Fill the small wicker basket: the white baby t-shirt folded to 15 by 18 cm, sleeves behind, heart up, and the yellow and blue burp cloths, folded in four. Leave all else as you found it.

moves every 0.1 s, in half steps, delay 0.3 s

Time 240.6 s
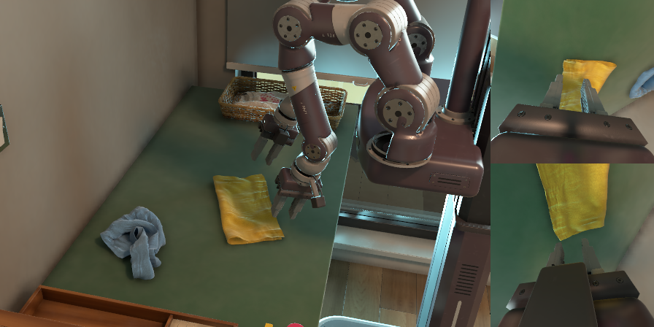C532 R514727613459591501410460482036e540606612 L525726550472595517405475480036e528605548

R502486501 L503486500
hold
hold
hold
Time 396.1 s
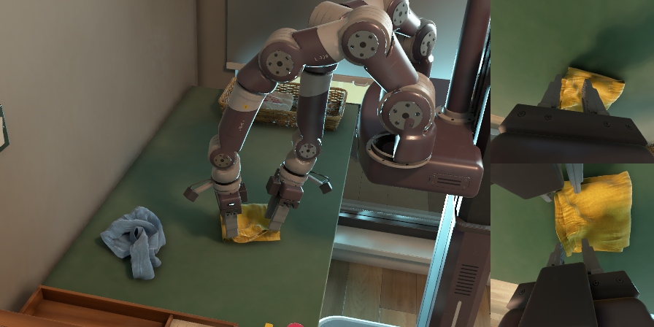C532 R519734551471595495483501599036e548611563 L494735546507599508477494597039e521616534

R496480512506470495503 L487462471496476502500
R494484515508468496500 L481468464496476502500
R493488520508470496500 L478468462496476502500
R489488522508472496500 L479470460497478500500
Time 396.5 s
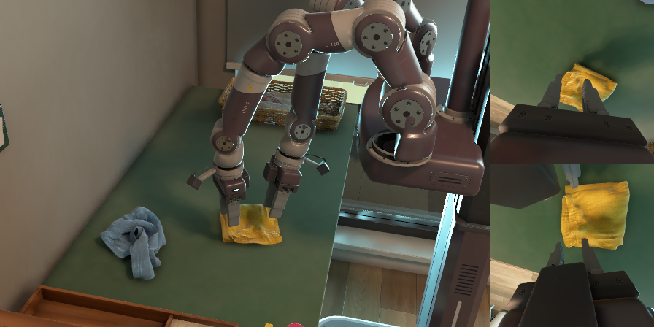C532 R519726551478597489473505596036e548603569 L493724543504600504462498592039e524606532

R490490520508476496500 L479472460497480500500
R493492517505480496500 L480476466497484500500
R494494515505482496500 L484480474497488500500
R493494513506484499500 L488482476498488503500
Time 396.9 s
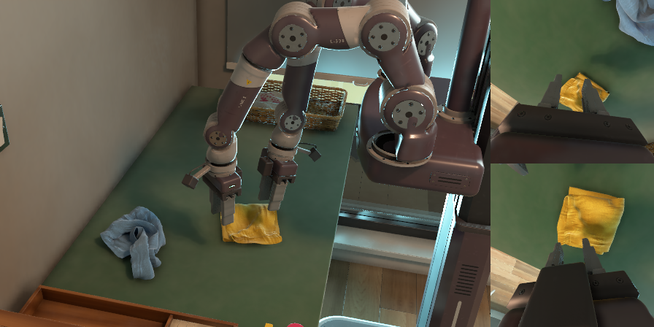C532 R516723554484598490452501588039e544599571 L489718534502600503446499584039e524602527

R492494514507482497500 L484480474498484503500
R488494516510476497500 L480476466497480500500
R483496517510470497500 L479474465497478500500
R480498510507468497500 L482476467499478502500
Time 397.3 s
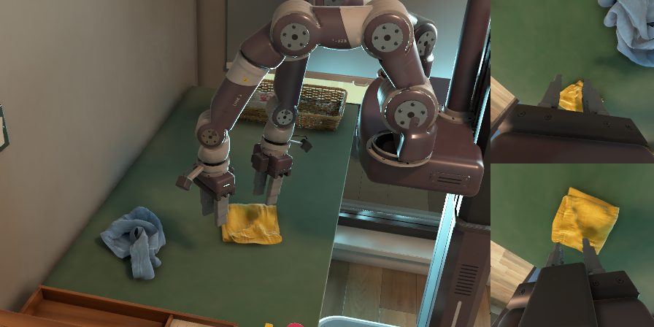C532 R514721557487599491440500580039e541598573 L484714527501600502437499578039e524599523

R481498509505466496500 L483476473499478502500
R483498507505464496500 L486480475497478500500
R481500506504464498503 L486482478498478499500
R482504504504466498500 L487482481500478500500
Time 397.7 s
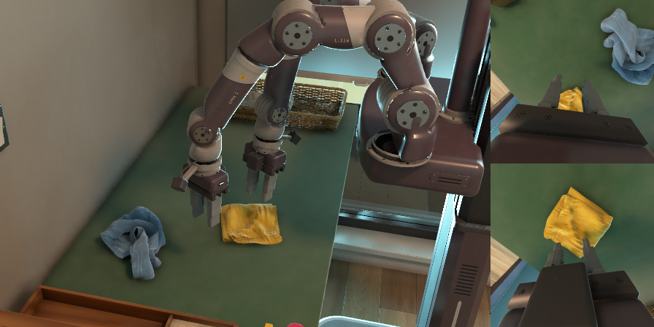C532 R511721560492600495425497566039e539599575 L480709520500600501426499567039e524597519

R482504504505466496500 L489484482500478500500
R479504505505464496500 L489486482499478502500
R479506502504464498500 L490488483500478500500
R478508499504466498500 L491488486500478500500
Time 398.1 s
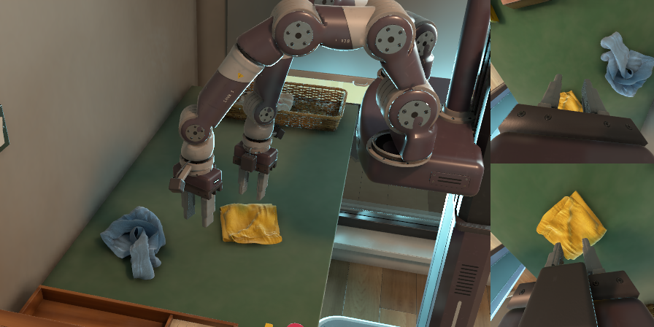C532 R506721561496600496410498544039e537601577 L476705515500600500416500554039e523596516

R481510499504470498500 L493490490500480500500
R484508498501476498500 L495492494500484500500
R490504500501484498500 L498494496500490500500
hold
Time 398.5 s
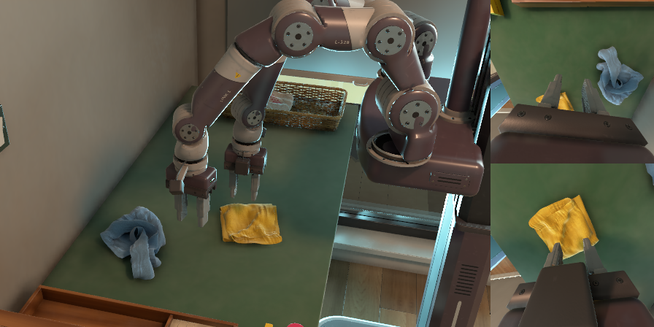C532 R501723561499600499402499518042e534605577 L473703511500600500408500539039e523596514

hold
hold
L503498502
hold
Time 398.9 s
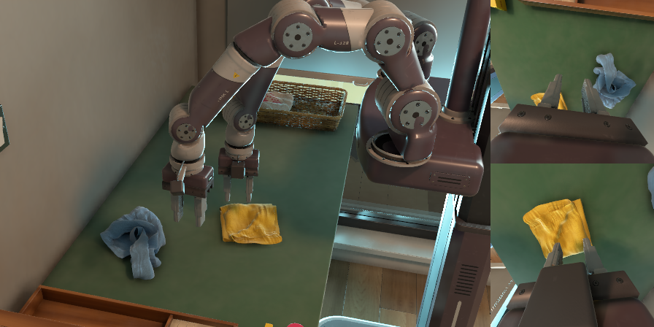C532 R499724561501600500400501505042e533608577 L472702510500600501405500531039e523596513

L503498502
hold
L503498502
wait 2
R497508500500498500503
R493518500500494497505
R490526500500490497500
R487530501500488497500
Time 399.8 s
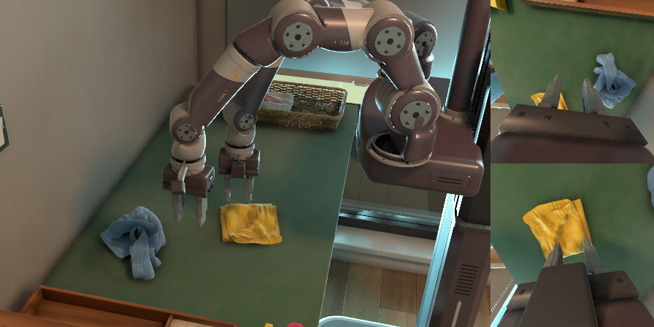C532 R499724561501600500400501506042e533608577 L473702510500600501405500531039e523596513

R486532502501486496500
R484532501501486496503
R488526499500490497500
R493518500500494497500
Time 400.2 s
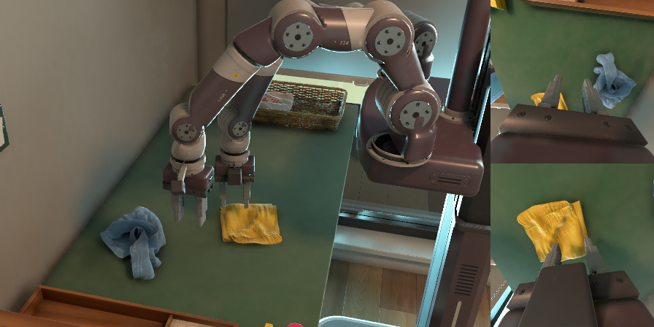C532 R496730561503600500400503499047e531615577 L472702510500600501405500531039e523596513

R499510502498496499500
hold
hold
hold
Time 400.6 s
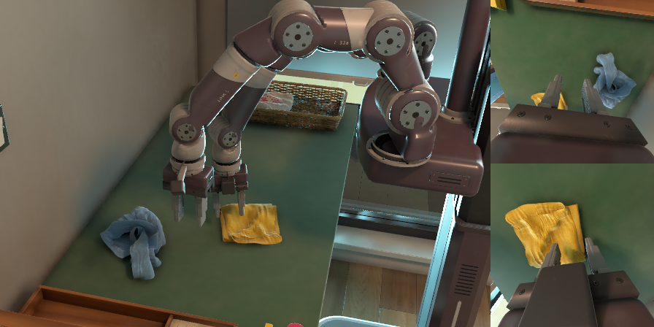C532 R493736560507600501401507492050e529624577 L472702510500600501405500531039e523596513

R500502500
R500508500
R502516501
R500518503
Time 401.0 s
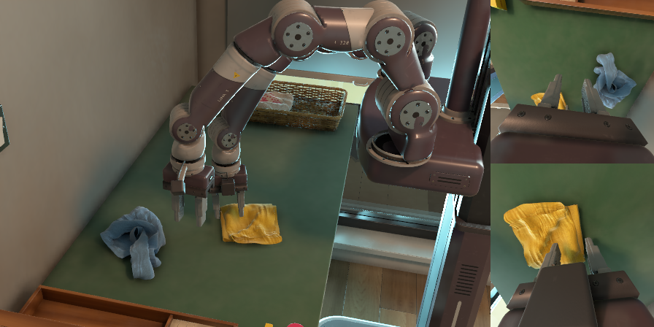C532 R493737561506600500401506491050e529624578 L473702510500600501405500531039e523596513

R499518502
R500518500
R500516500
R502512501
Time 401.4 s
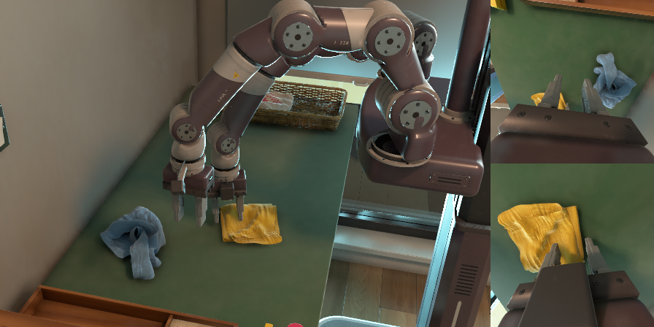C532 R493740561507600500401507491050e529627578 L473702510500600501405500531039e523596513

hold
hold
hold
hold
